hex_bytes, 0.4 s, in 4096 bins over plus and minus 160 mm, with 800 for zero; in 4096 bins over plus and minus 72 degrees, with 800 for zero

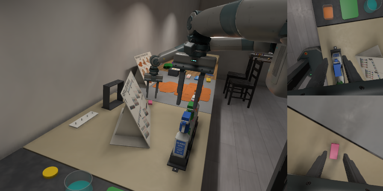R 101 505 1315, 1 100 -1, 100 -1 -2, 51. L 173 252 621, 0 100 0, -93 0 36, 45. Base. Camera 563, 3 36 93, 100 -9 0

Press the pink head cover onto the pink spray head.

7FF8038018008008009AC8007FA7FE800800800A5D800800800
